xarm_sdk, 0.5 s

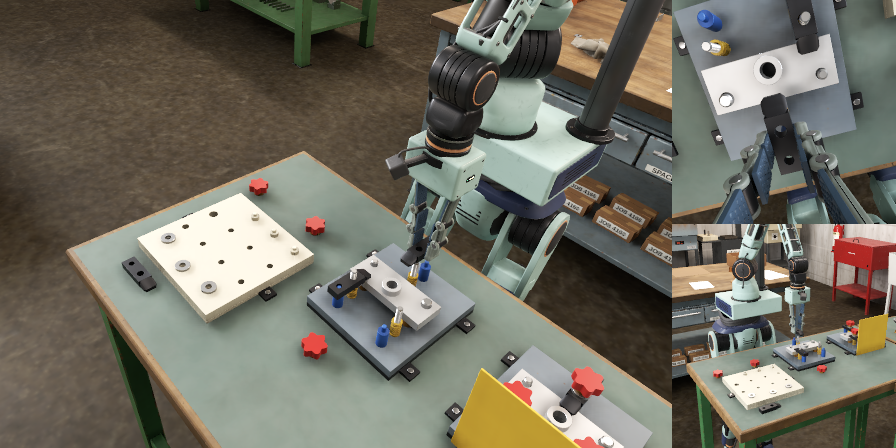R 345 94 981, 0 0 -100, -1 -100 0, 23. Base. Camera 907 434 1543, -55 -53 -65, -73 68 7
arm.set_servo_cartesian([344.9, 94.1, 981.1, -180.0, 0.1, -0.8])
arm.set_gripper_position(142)
base.move(0.0, 0.0, 0.0)

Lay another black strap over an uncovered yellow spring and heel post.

arm.set_servo_cartesian([344.7, 94.2, 969.6, -180.0, 0.1, -0.8])
arm.set_gripper_position(0)
base.move(-0.1, 0.0, 0.0)
